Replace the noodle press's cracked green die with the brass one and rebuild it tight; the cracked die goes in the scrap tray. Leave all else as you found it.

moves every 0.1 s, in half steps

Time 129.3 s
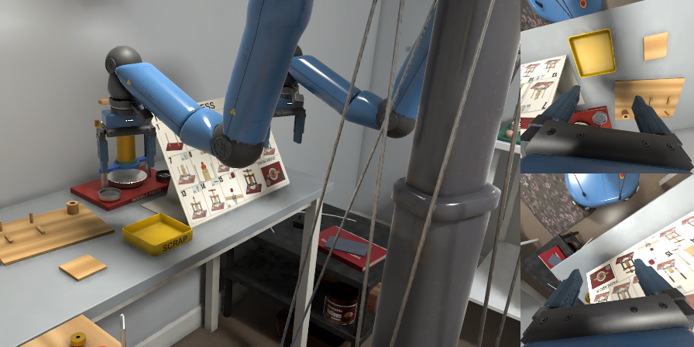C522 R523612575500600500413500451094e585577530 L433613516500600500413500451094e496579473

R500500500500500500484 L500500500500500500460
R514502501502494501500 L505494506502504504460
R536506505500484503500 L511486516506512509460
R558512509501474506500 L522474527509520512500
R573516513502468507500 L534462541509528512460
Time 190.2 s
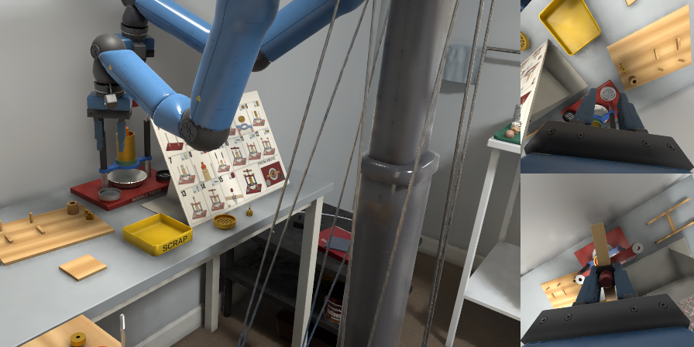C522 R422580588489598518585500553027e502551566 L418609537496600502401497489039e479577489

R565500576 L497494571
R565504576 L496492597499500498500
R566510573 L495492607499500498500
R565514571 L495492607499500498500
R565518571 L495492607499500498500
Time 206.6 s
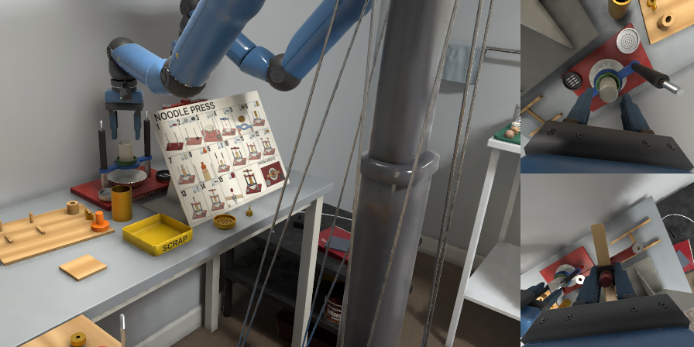C522 R452587623489598518585500553027e522564579 L416617582500600499401500489051e465558519

hold
hold
hold
hold
hold
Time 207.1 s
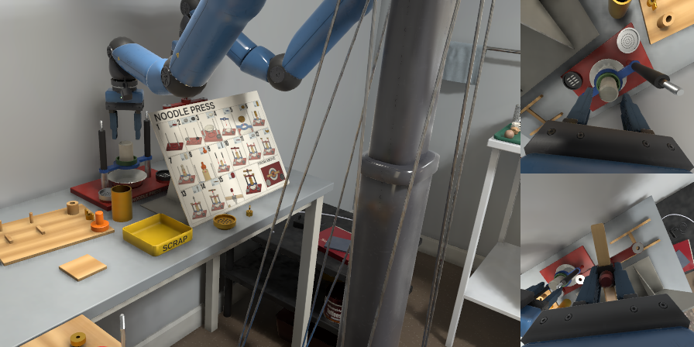C522 R452587623489598518585500553027e522564579 L417616582500600500401500489051e465558518

hold
hold
L499504498
L496514500
L496532500
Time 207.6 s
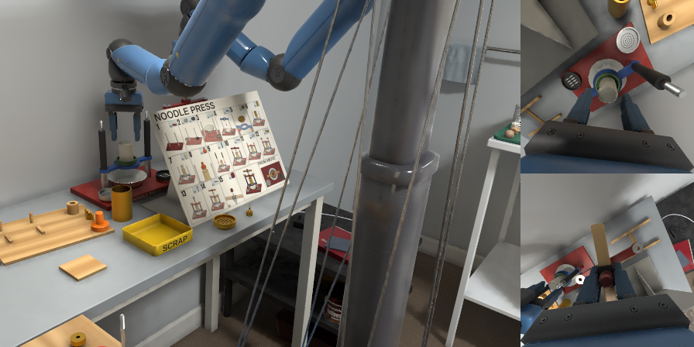C522 R452587623489598518585500553027e522564579 L416618582500600500401500489051e465558519

L498544501
L500540500
L502526499
L501512497
hold
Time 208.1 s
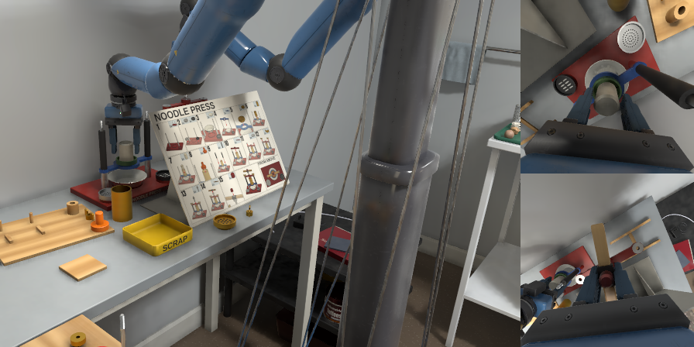C522 R452587623489598518585500553027e522564579 L416627582500600500401500489051e464557519

L502498499
L502498499500500500497
L502498499500500500496
L500498500
hold
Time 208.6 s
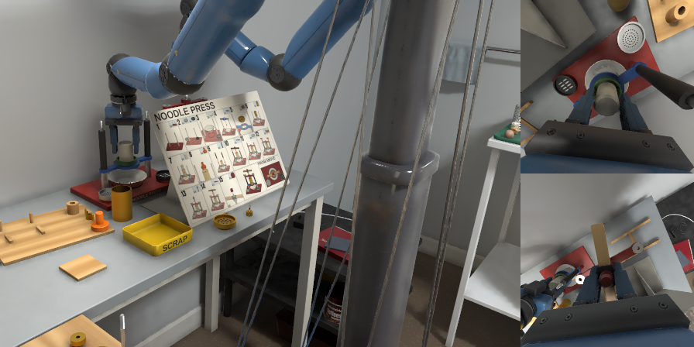C522 R452587623489598518585500553027e522564579 L416627582500600500401500489047e464557519

L502498499500500500497
hold
L502500499500500500497
hold
L500498500501500502497
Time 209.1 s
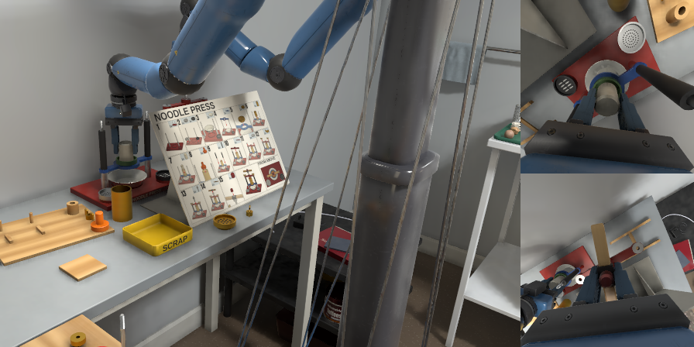C522 R452587623489598518585500553027e522564579 L416627582500600500401500489038e464557519

hold
L502498499500500500497
hold
hold
hold
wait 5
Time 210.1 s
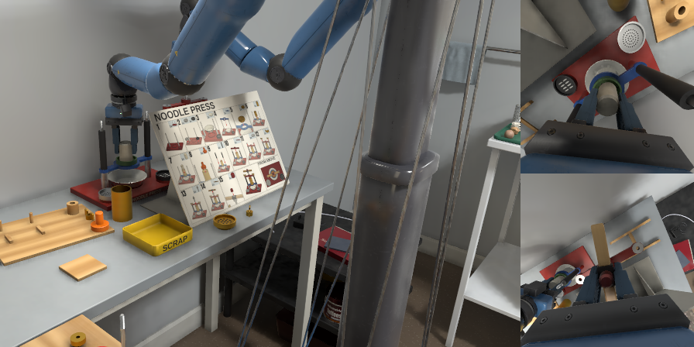C522 R452587623489598518585500553027e522564579 L416627582500600500401500489036e464557519

L499480498
L500458496
L506444475500500500497
L513444451500498500496
L514466420500494500509
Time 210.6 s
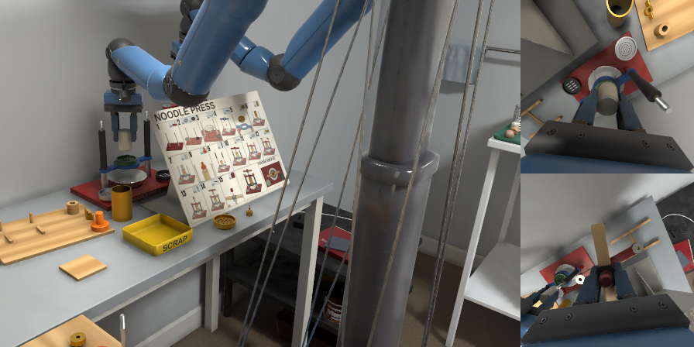C522 R452587623489598518585500553027e522564579 L417615575500600500401500487035e467562514

L512492398500490500500
L507510389499488498497
L504514389499488498496
L510516390498486501500
L524516394498484501500
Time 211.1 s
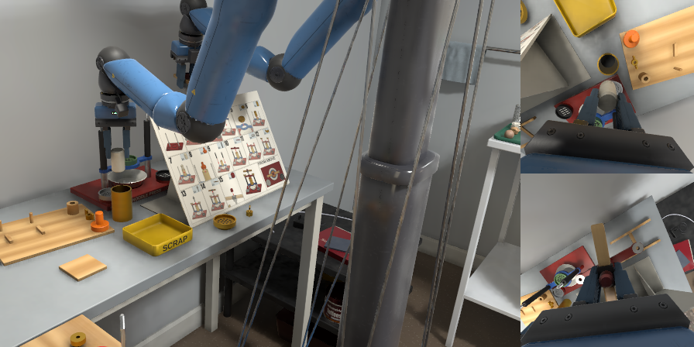C522 R452587623489598518585500553027e522564579 L419618548500600500403500477033e477575494

L543516403500484500500
L562514413499484498500
L582510427497486499500
L595510445498486501496
L601512459500486500509
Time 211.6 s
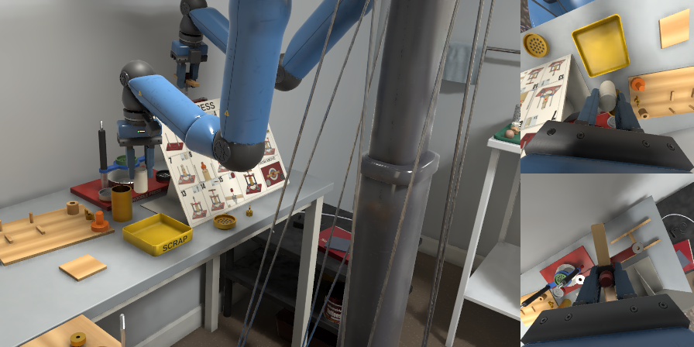C522 R452587623489598518585500553027e522564579 L441622525499600500408499461031e497582475

L604514472499486498500
L605522485499486498500
L603530498502486499500
L600538513502486499500
L597544527501486497500
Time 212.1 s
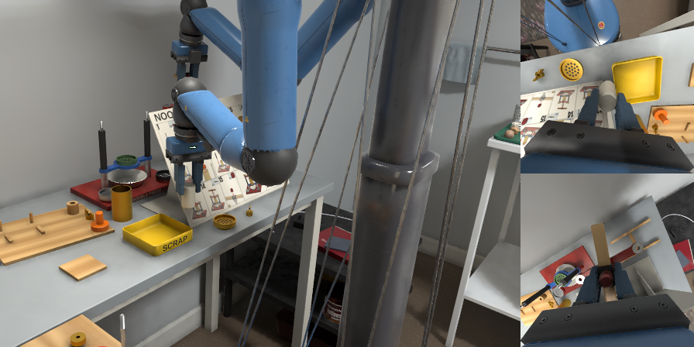C522 R452587623489598518585500553027e522564579 L469630524499600499414499449032e510581457

L592548534501486497500
L585548538500486500500
L569540534500490500500
L549528525502492499500
L526514513
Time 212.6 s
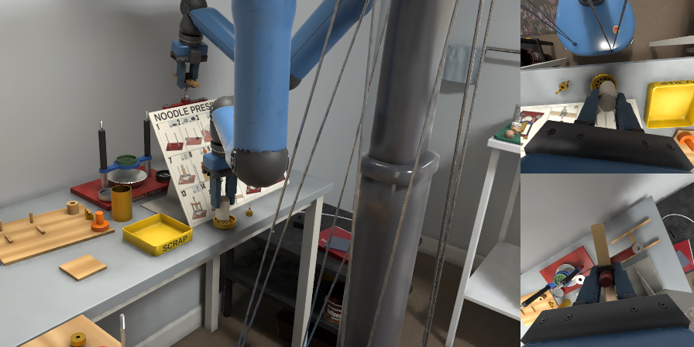C522 R452587623489598518585500553027e522564579 L487640532499600499419499441032e506581454

hold
L501498502
hold
hold
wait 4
L499500498
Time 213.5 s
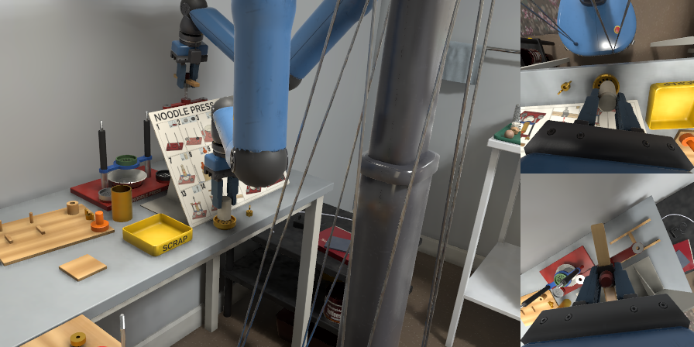C522 R452587623489598518585500553027e522564579 L488640533500600500419500441032e506581455

hold
L500500500
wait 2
L504502500
L507506500
L504510500
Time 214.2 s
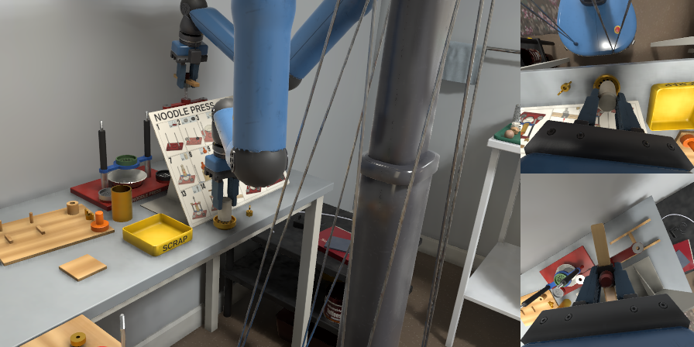C522 R452587623489598518585500553027e522564579 L488641533500600500420500441032e506581455

L502514499
L500518500
L500518500
L502516499
L502512499500500500519
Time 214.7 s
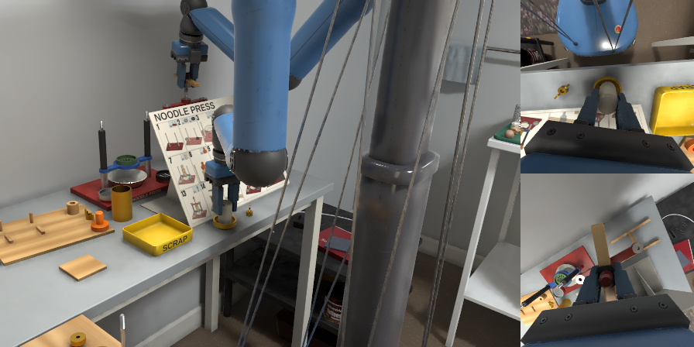C522 R452587623489598518585500553027e522564579 L488645533500600500420500441033e506581455

hold
hold
hold
hold
hold
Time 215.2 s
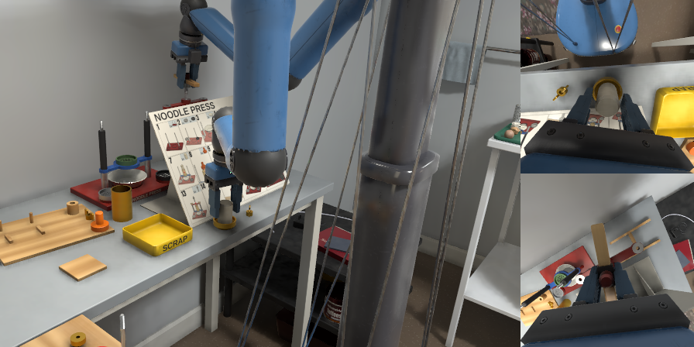C522 R452587623489598518585500553027e522564579 L488646533500600500420500441051e506581455

hold
hold
L500484500
L498464501502500499527
L495436507507502500500
L491414517512504505500
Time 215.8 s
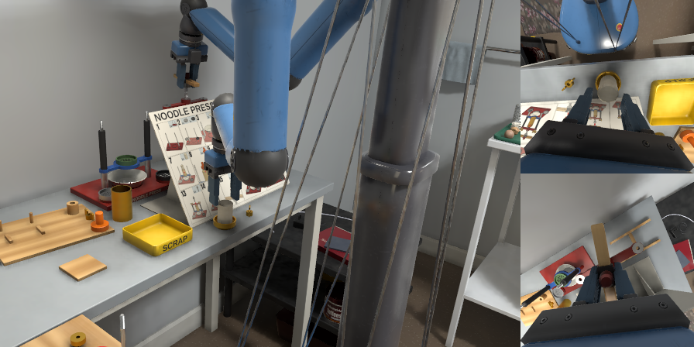C522 R452587623489598518585500553027e522564579 L487635534499600504419502442051e506581454

L482404529516506507500
L474402538517510506500
L468400544518512508500
L466402545519510509500
L462406546518510511500
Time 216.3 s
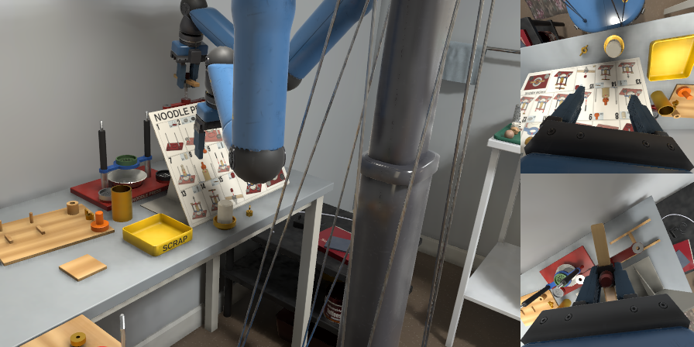C522 R452587623489598518585500553027e522564579 L480611544494598520414505449078e505582461

L454408548516512512500
L446412550516512512500
L439420550514510513500
L430428550514510515500
L424436552510510517500
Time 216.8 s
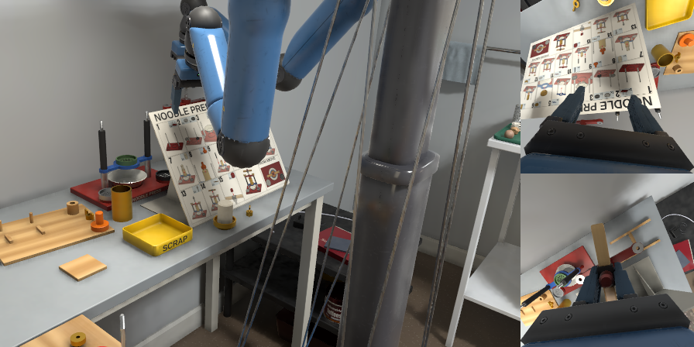C522 R452587623489598518585500553027e522564579 L462586559484592536408500460078e498582479

L419448552504510514500
L414466550496510509500
L412496547486508504500
L415526545478508499500
L424554537476508495500
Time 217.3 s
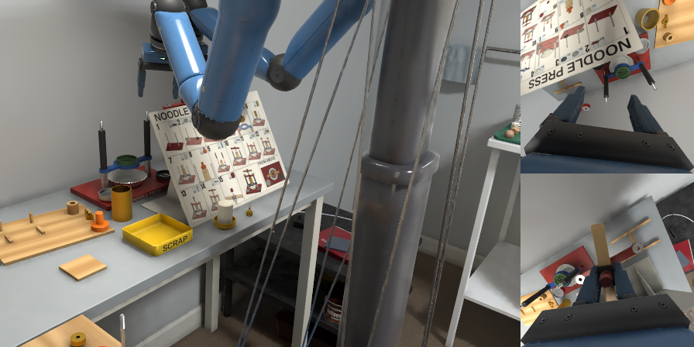C522 R452587623489598518585500553027e522564579 L438584573484595527405493469078e484575500

L434572529478508494500
L442586524480508493500
L450592522482510492500
L456596519484512493500
L461600516487512494500
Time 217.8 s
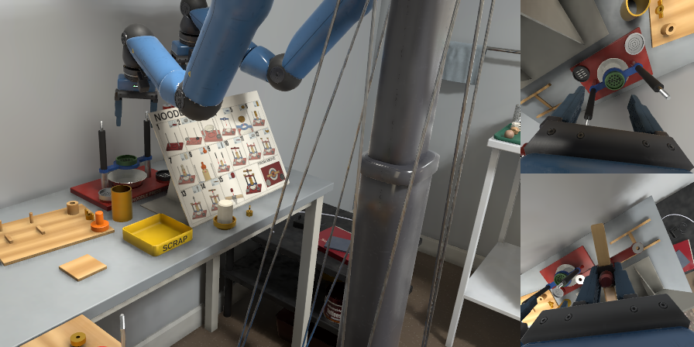C522 R452587623489598518585500553027e522564579 L423609579493599510402495480078e474568509

L464602514487512494500
L468596512487512494500
L476572507490508494500
L488546503492506493500
L498524501
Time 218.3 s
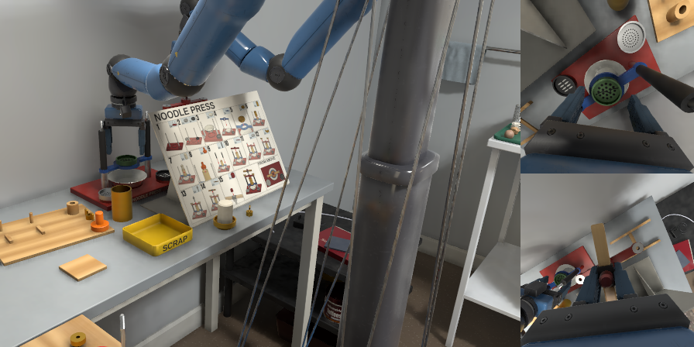C522 R452587623489598518585500553027e522564579 L415628582500600500401500489078e464558519

L502506499
hold
hold
hold
hold
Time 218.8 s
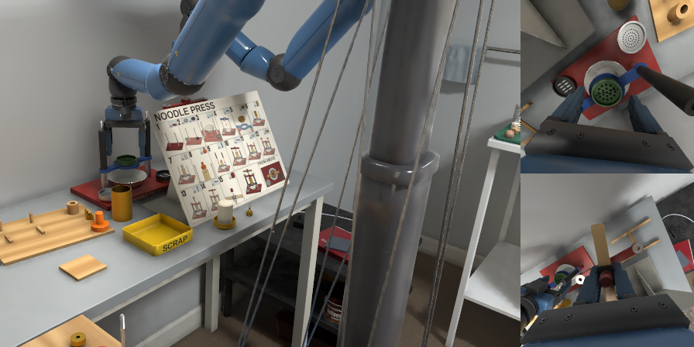C522 R452587623489598518585500553027e522564579 L416628582500600500401500489078e464557519

hold
L503522501
L503538501500500500460
L502526499500500500460
L502508499500500500460
